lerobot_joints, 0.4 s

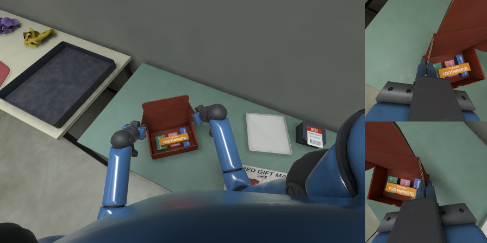R joints 0 -4 107 12 -72 -23, 522 -171 187, 50 20 -84, 38 -92 1, 6. L joints -12 -7 108 6 -60 -9, 515 99 188, 60 -22 -76, -35 -94 -1, 6. Torso joints 819. Base. Head -12 61. Camera 92 -14 947, 47 -10 -87, -21 -98 0
{"right_j1.pos": 0.0, "right_j2.pos": -3.8, "right_j3.pos": 106.8, "right_j4.pos": 12.2, "right_j5.pos": -72.4, "right_j6.pos": -23.1, "right_grip.pos": 7, "left_j1.pos": -12.4, "left_j2.pos": -7.5, "left_j3.pos": 107.6, "left_j4.pos": 5.8, "left_j5.pos": -60.5, "left_j6.pos": -9.4, "left_grip.pos": 7, "t1.pos": 819.1, "forward.pos": 0.0, "left.pos": 0.0, "turn_left.pos": 0.0, "pan.pos": -12.0, "tilt.pos": 61.1}

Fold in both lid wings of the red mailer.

{"right_j1.pos": -14.3, "right_j2.pos": -11.7, "right_j3.pos": 108.7, "right_j4.pos": -12.5, "right_j5.pos": -56.5, "right_j6.pos": 18.8, "right_grip.pos": 0, "left_j1.pos": -30.7, "left_j2.pos": -10.6, "left_j3.pos": 104.3, "left_j4.pos": -31.1, "left_j5.pos": -54.1, "left_j6.pos": 43.4, "left_grip.pos": 0, "t1.pos": 818.9, "forward.pos": 0.1, "left.pos": 0.1, "turn_left.pos": 0.0, "pan.pos": -12.0, "tilt.pos": 61.1}
